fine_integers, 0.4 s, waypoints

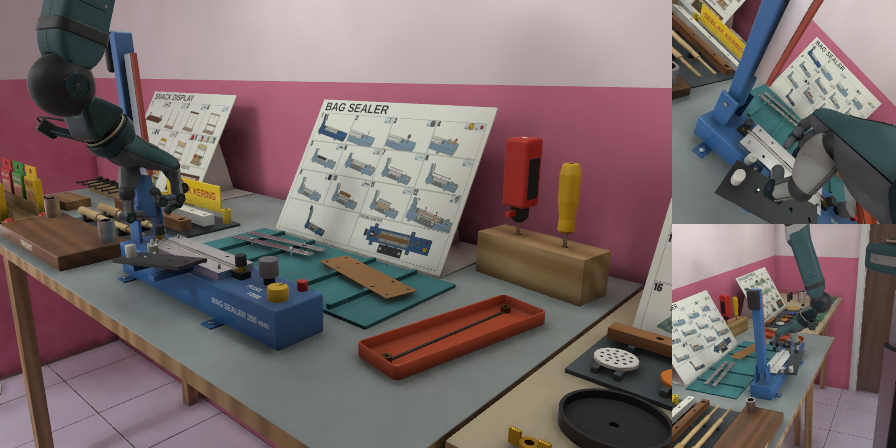R 355 -241 919, 7 -2 -100, 71 -70 6, 18, tips 17 22 106, 17 68 108, 6 44 74. Base. Camera -499 -459 1138, 96 -5 -26, -6 -100 -1
35537,-24055,91900,28535,12027,916,1832,1711,2225,10649,1700,6757,10846,593,4358,7378,0,0,0

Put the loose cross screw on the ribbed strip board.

35533,-24060,91900,28533,12053,941,481,1794,3116,10662,1681,6131,10804,591,4364,7373,15,-3,5
